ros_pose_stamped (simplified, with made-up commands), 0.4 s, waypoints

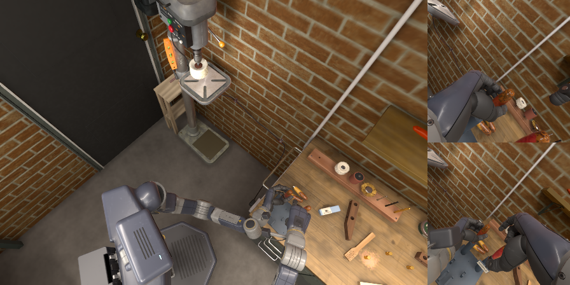R 598 -41 267, 24 25 -94, 66 67 34, 47, tips 15 4 124, 15 89 125, 6 43 74, -10 40 66, -22 39 60. L 658 40 180, 98 -15 -14, -15 -99 0, 17, tips 15 -29 125, 21 -60 126, 4 -62 126, -12 -63 122, -28 -59 109. Base. Camera 252 -101 1295, 14 41 -90, 93 -36 -1
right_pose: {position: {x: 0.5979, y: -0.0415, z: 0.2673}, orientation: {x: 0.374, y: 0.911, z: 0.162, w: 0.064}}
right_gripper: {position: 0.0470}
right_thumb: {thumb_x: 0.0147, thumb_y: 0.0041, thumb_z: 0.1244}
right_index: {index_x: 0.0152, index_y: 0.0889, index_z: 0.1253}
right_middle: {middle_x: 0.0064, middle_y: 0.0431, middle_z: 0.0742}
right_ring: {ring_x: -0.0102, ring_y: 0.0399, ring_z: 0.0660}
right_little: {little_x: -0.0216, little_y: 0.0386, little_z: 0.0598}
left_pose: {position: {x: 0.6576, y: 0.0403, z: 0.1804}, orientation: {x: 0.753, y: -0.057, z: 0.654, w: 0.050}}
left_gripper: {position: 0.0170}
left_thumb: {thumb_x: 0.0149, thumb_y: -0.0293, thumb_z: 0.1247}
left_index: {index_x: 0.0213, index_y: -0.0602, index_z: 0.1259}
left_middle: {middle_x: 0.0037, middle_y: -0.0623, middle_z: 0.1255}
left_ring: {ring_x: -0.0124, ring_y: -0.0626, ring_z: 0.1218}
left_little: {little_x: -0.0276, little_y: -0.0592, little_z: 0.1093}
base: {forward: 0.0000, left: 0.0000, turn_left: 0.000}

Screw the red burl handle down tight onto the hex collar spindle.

right_pose: {position: {x: 0.5978, y: -0.0416, z: 0.2673}, orientation: {x: 0.374, y: 0.911, z: 0.162, w: 0.064}}
right_gripper: {position: 0.0473}
right_thumb: {thumb_x: 0.0145, thumb_y: 0.0036, thumb_z: 0.1243}
right_index: {index_x: 0.0152, index_y: 0.0892, index_z: 0.1254}
right_middle: {middle_x: 0.0065, middle_y: 0.0431, middle_z: 0.0743}
right_little: {little_x: -0.0213, little_y: 0.0387, little_z: 0.0598}
left_pose: {position: {x: 0.6569, y: 0.0395, z: 0.1802}, orientation: {x: 0.753, y: -0.058, z: 0.654, w: 0.050}}
left_gripper: {position: 0.0003}
left_thumb: {thumb_x: 0.0188, thumb_y: -0.0675, thumb_z: 0.1076}
left_index: {index_x: 0.0200, index_y: -0.0387, index_z: 0.1167}
left_middle: {middle_x: 0.0044, middle_y: -0.0502, middle_z: 0.1206}
left_ring: {ring_x: -0.0124, ring_y: -0.0576, ring_z: 0.1198}
left_little: {little_x: -0.0275, little_y: -0.0567, little_z: 0.1092}
base: {forward: -0.0001, left: 0.0000, turn_left: 0.000}
